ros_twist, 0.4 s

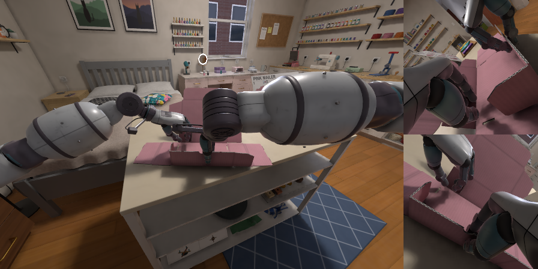R 670 -14 847, 0 1 -100, 100 -1 0, 0, tips 21 46 153, 30 62 155, 6 63 153. L 799 99 845, 29 -24 -93, -16 94 -29, 12, tips 22 -42 154, 30 -74 155, 6 -74 154. Base. Head 1 32. Camera 286 1 1184, 85 2 -53, 2 -100 0

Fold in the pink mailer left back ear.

right_twist: {linear: {x: 0.000, y: 0.000, z: 0.000}, angular: {x: 0.00, y: 0.00, z: 0.00}}
right_gripper: {position: 0.000}
right_thumb: {thumb_x: 0.000, thumb_y: 0.000, thumb_z: 0.000}
right_index: {index_x: 0.000, index_y: 0.000, index_z: 0.000}
right_middle: {middle_x: 0.000, middle_y: 0.000, middle_z: 0.000}
left_twist: {linear: {x: 0.000, y: 0.000, z: 0.000}, angular: {x: 0.00, y: 0.00, z: 0.00}}
left_gripper: {position: 0.013}
left_thumb: {thumb_x: 0.000, thumb_y: 0.000, thumb_z: 0.000}
left_index: {index_x: 0.000, index_y: 0.000, index_z: 0.000}
left_middle: {middle_x: 0.000, middle_y: 0.000, middle_z: 0.000}
cmd_vel: {linear: {x: 0.000, y: 0.000}, angular: {z: 0.000}}
head: {pan: 0.00, tilt: 0.00}
